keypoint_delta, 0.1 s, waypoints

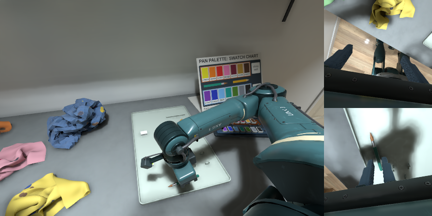R 72 439 232, 25 96 9, -33 0 94, 19. L -309 196 28, 0 100 0, 87 0 50, 110. Base. Head -30 36. Camera 479, 0 59 81, 100 0 0

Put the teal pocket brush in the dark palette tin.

R501519500499502500498502500 L500500500 B499500499
